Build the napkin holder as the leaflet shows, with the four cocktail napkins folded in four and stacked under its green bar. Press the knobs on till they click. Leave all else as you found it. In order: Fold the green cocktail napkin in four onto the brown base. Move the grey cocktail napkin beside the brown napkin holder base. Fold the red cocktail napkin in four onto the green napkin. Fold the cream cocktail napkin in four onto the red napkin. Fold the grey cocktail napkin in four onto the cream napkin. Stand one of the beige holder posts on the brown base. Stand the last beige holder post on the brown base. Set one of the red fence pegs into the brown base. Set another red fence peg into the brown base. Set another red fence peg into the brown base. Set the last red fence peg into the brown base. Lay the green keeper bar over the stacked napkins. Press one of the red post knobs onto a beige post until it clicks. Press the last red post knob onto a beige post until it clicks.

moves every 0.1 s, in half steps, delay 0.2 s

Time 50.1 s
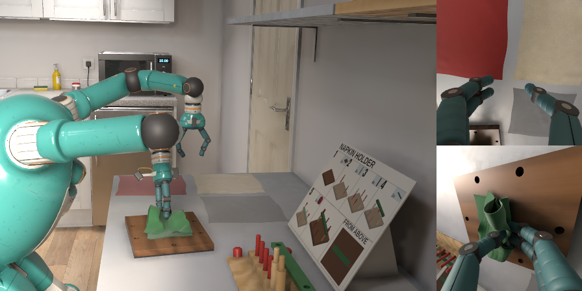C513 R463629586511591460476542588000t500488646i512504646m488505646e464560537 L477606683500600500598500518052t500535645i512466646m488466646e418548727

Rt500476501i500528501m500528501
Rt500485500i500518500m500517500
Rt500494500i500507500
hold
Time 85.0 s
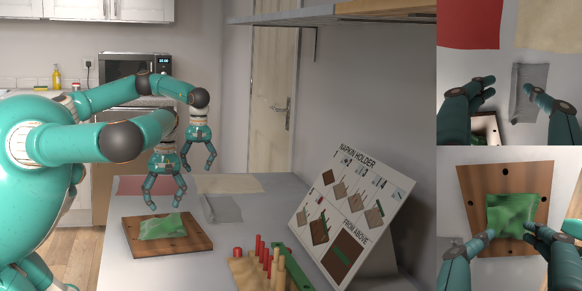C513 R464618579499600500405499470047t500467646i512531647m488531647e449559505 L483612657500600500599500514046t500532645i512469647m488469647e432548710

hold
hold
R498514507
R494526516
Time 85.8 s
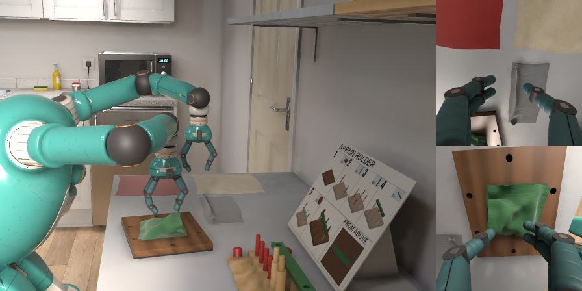C513 R463623582499600500405499470047t500467646i512531647m488531647e451561508 L483612657500600500599500514046t500532645i512469647m488469647e432548710

R500522500e502500501
R500522500e499502498
R500520500
R498520501
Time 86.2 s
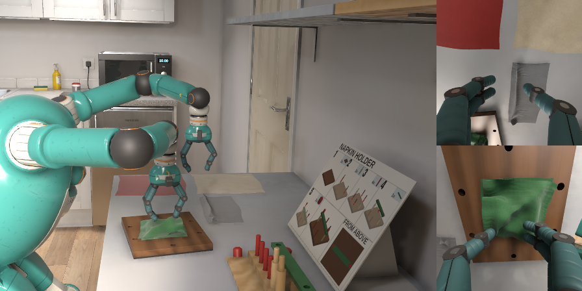C513 R463629583500600500405500470046t500467646i512531647m488531647e453564509 L483612657500600500599500514046t500532645i512469647m488469647e432549710

R500516500t500501499
R500510500
R500508500
R500508500
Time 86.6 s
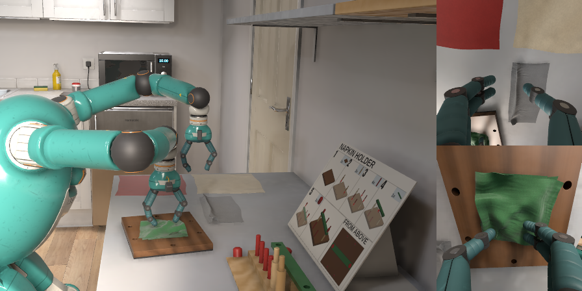C513 R463632583500600500405500470046t500468646i512531647m488531647e453565509 L483612657500600500599500514046t500532645i512469647m488469647e432549710

hold
Rt500499500
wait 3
R502502501
R506502505
R507502504
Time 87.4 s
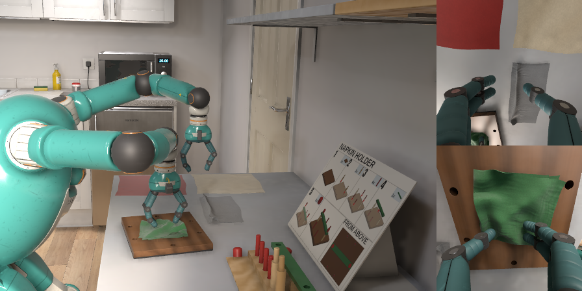C513 R463633583499600500405499470046t500468645i512531647m488531647e453566509 L483612657500600500599500514046t500532645i512469647m488469647e432549710

R507502504t500499501i500499500
R507502504
R508502506m500499500
R508500506m500498499
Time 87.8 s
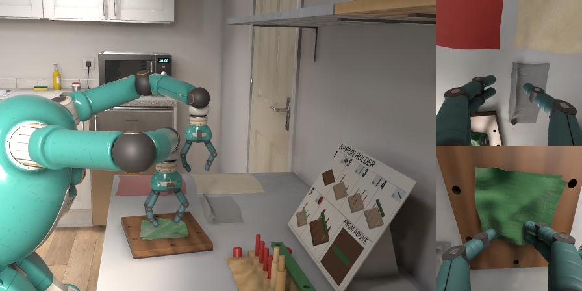C513 R464633584499600500405499470046t500468645i512532647m488532647e454566510 L483612657500600500599500514046t500532645i512469647m488469647e432549710

R505494503
R502488501
R500482500
R500482500t500500499m500501501
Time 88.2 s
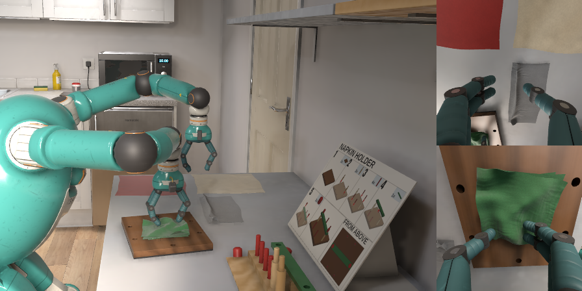C513 R465632585499600500405500470046t500468646i512531647m488530646e454566511 L483612657500600500599500514046t500532645i512469647m488469647e432549710

hold
R502496499
hold
R500500500
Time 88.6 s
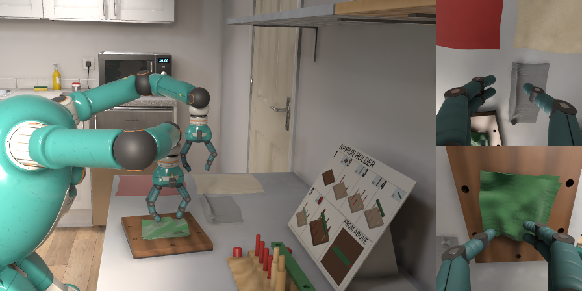C513 R465629585500600500405500470046t500468645i512531647m488531647e454565511 L483612657500600500599500514046t500532645i512469647m488469647e432549710

hold
R501498502500502500500t500498501i500502500m500502500 L499500502
R502482508500512500500 L496496507
R506466515500524500500t500499500 L492492515
R508462521500528500500 L489490518
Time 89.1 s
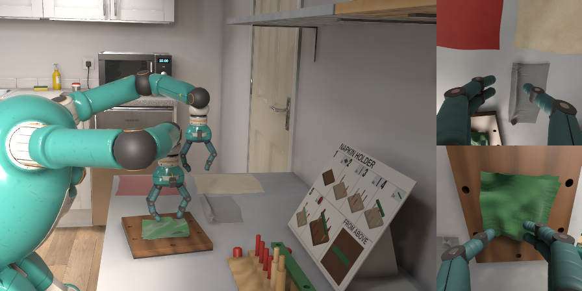C513 R465629585500600500404500471048t500467646i512532647m488532647e454565511 L483612657500600500599500514046t500532645i512469647m488469647e432549710

R513466523500528500500 L489492518
R519476528500532500500 L489492518
R522484533500536500500 L488494516
R527494536500536500500e520490538 L486496517
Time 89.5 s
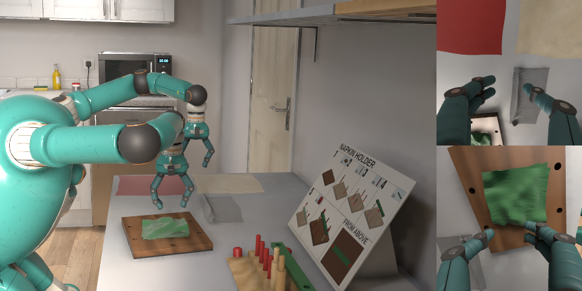C513 R468621590500600500400500492049t500466645i512533647m488533647e456562515 L481610661501600500599499514046t500532645i512469647m488469647e430548714

R530498539500536500500e518496539 L486496517
R531500541499536498500e519504542 L486496517
R531500541499536498500e517500545 L486496515
R531500541502536499500 L488496516
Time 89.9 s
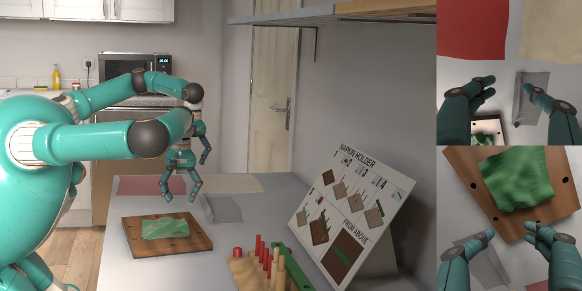C513 R474620599500600500403500522049t500466645i512533647m488533647e461561525 L478609665501600500599499514046t500532645i512469647m488469647e426547718

R531502541502536499500 L488498516
R531502541500534500500 L488498516
R531500541500534500500 L486496517
R531500541499536498500 L486496515
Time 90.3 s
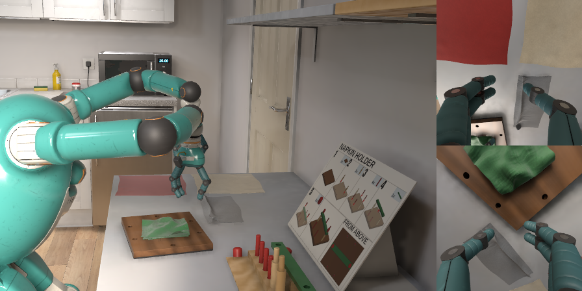C513 R481620608500600500412500548049t500466645i512533647m488533647e464562535 L475608669501600500599499514046t500532645i512469647m488469647e423546721

R531500541499536498500 L486496515
R531500541502536499500 L486496515
R531500541502536499500 L488496516
R531500541500536500500 L488494516
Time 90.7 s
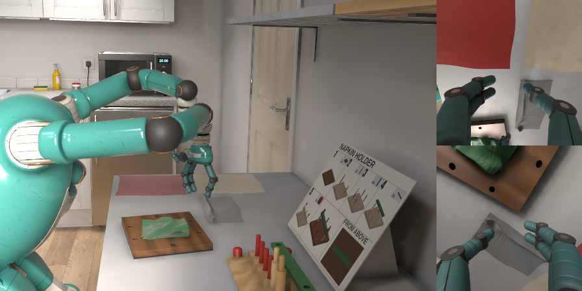C513 R487620615500600499426500567049t500466645i512533647m488533647e466562542 L472607671501600500599499514046t500532645i512469647m488469647e421546724

R531500541500536500500 L486496515
R530502537501536498500e501496546 L486496515
R527506536501534498500e499494544 L488498514
R526512532500532500500e498504542 L489498512
